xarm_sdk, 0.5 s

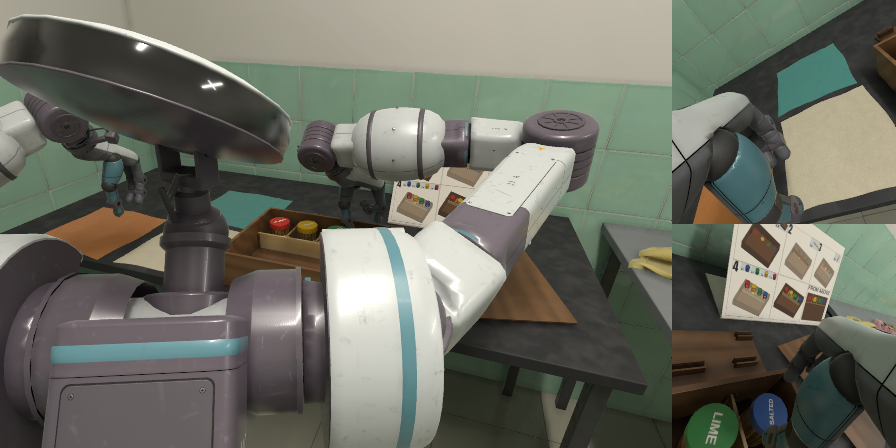R 686 -282 900, 4 -9 -99, 39 -92 10, 39, tips 21 17 153, 22 99 154, 9 54 93. L 681 277 958, 0 0 -100, -98 20 0, 48, tips 21 -24 153, 30 -92 154, 6 -92 154. Base. Camera -237 -115 1334, 90 -9 -43, -9 -100 3
right.set_servo_cartesian([686.3, -281.7, 899.9, 174.1, -0.3, 23.0])
right.set_gripper_position(278)
right.move_thumb(21.1, 17.1, 153.0)
right.move_index(21.5, 98.9, 154.5)
right.move_middle(8.8, 54.1, 92.6)
left.set_servo_cartesian([680.7, 276.9, 958.4, -179.9, 0.0, -101.4])
left.set_gripper_position(340)
left.move_thumb(21.3, -23.9, 152.9)
left.move_index(29.6, -92.1, 154.4)
left.move_middle(6.1, -91.7, 154.4)
base.move(0.0, 0.0, 0.0)

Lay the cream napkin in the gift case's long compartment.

right.set_servo_cartesian([685.7, -252.0, 955.2, 176.6, -0.3, 40.0])
right.set_gripper_position(364)
right.move_thumb(21.1, 9.1, 153.0)
right.move_index(21.5, 106.9, 154.5)
right.move_middle(8.8, 54.0, 92.1)
left.set_servo_cartesian([680.5, 277.2, 957.9, -179.9, 0.0, -101.4])
left.set_gripper_position(343)
left.move_thumb(21.3, -23.5, 153.1)
left.move_index(29.6, -92.2, 154.2)
left.move_middle(6.0, -92.0, 154.4)
